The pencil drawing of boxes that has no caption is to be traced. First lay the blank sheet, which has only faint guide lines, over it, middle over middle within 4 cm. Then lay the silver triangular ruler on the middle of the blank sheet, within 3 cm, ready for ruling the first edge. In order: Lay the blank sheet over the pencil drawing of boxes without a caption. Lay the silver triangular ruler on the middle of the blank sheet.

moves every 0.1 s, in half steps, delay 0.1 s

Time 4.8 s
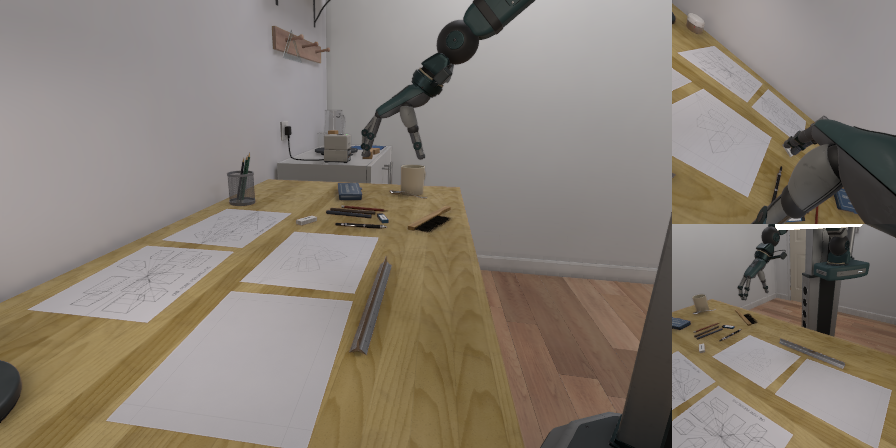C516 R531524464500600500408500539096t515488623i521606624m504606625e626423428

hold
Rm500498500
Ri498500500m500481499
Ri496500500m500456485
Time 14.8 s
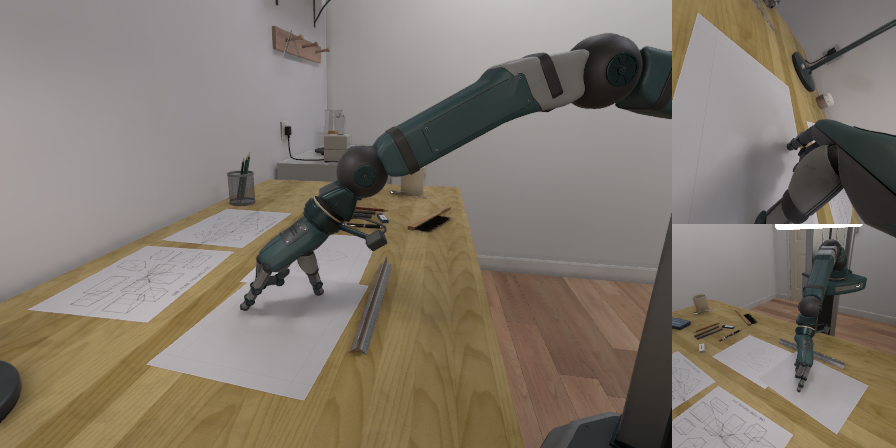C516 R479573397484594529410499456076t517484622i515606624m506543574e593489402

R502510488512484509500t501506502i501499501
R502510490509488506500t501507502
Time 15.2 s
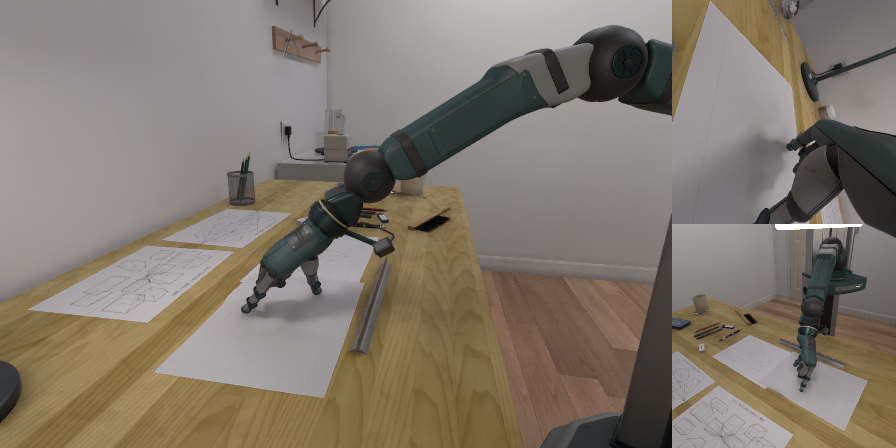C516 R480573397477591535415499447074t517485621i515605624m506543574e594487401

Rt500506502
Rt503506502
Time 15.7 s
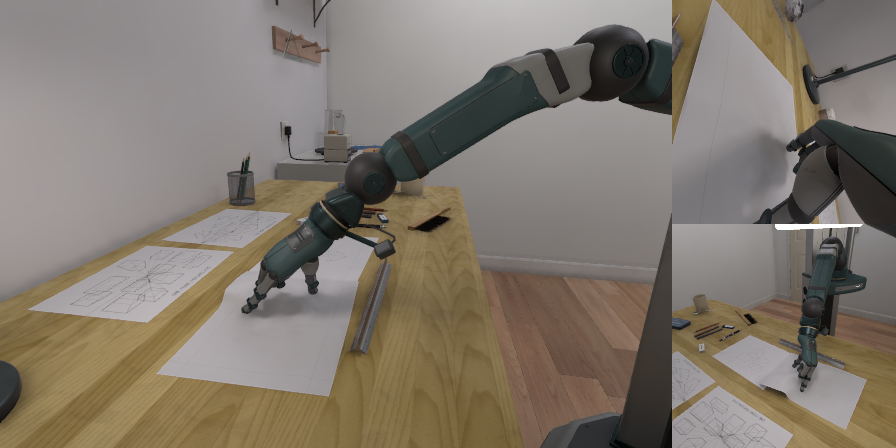C516 R479573396475590536417499445071t514488622i515604624m506543574e594487401

R501500494t505506501
R501488494t505506501
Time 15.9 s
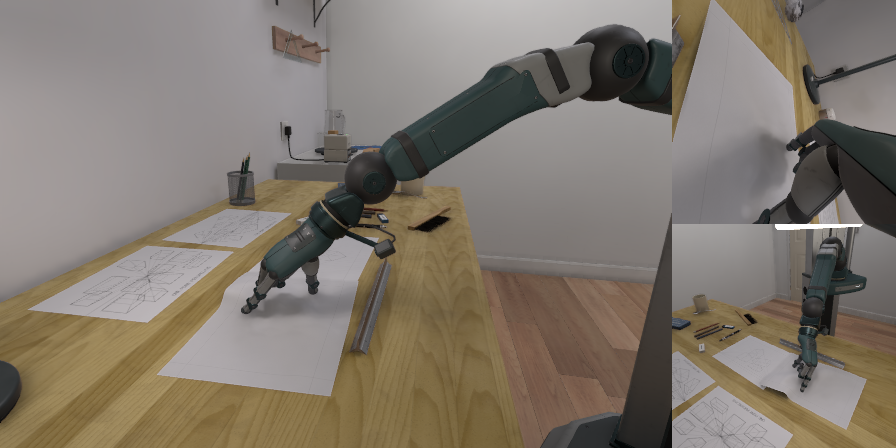C516 R479573396475590536417499445071t515488623i515605624m506543574e594487401

R500466490496502501500
R499450484492506500500t500501501i499500500
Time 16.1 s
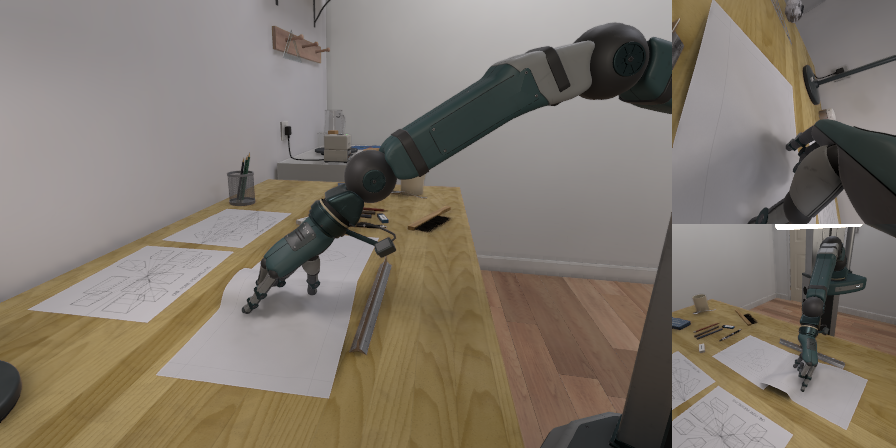C516 R480572396476590536417500444066t518493623i516604624m506543574e594486401

R500460471486512499500t497496500i499501500
R498484459478518497500t496497500i499499500
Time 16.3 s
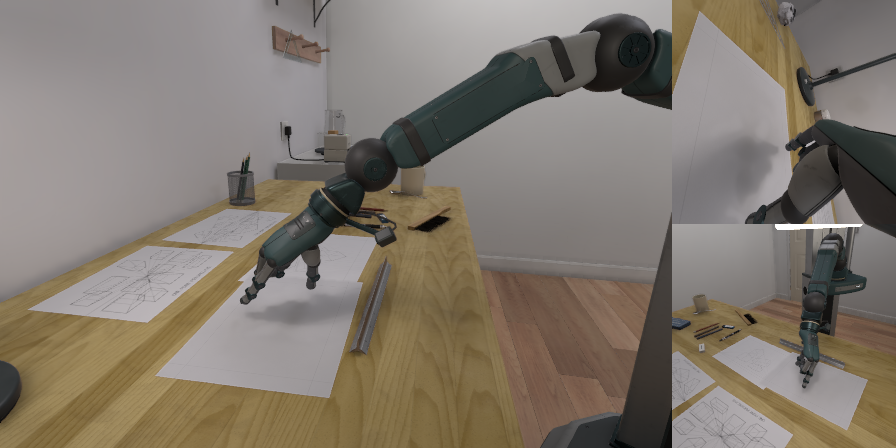C516 R479567394476591534416498446065t519494624i516604625m506543574e595483401

R498500451474522497500t498497500i500501500
R498502449472522496500t499499500
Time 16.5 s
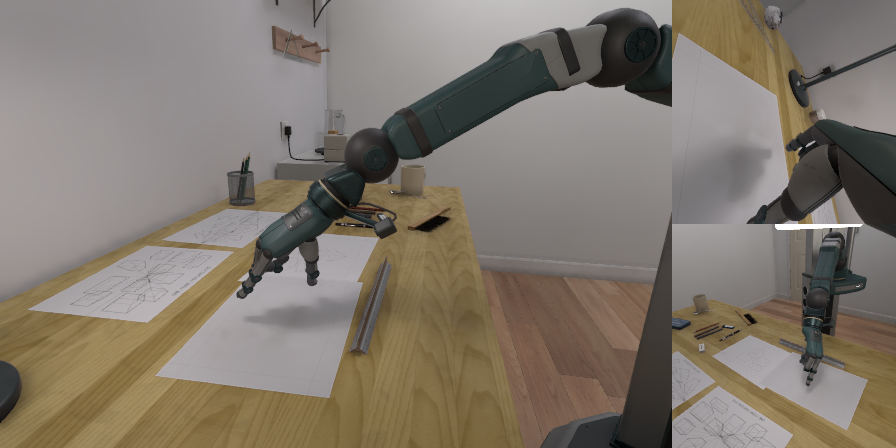C516 R479565390479594528412495452067t517491624i515602625m506543574e596482399

R500502449472522496500
R500502449472524496500i499500500
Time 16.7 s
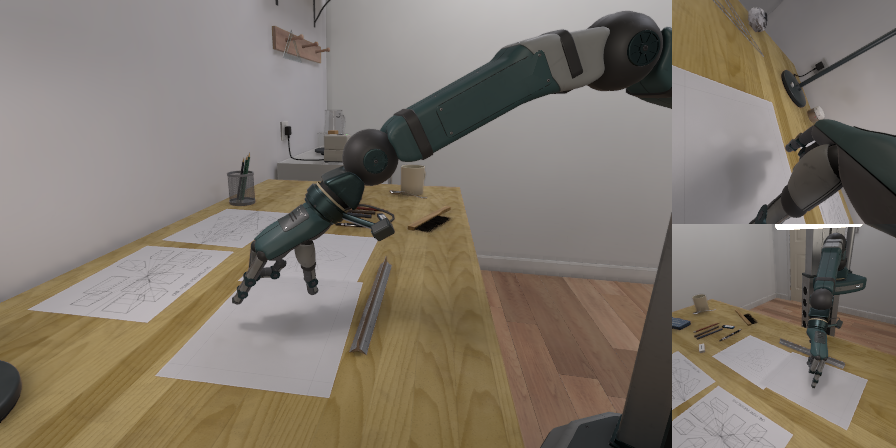C516 R479565384482596520409491460069t516490624i516603625m506543574e595484397

R498504449473524494500
R498504449473522494500i500499500
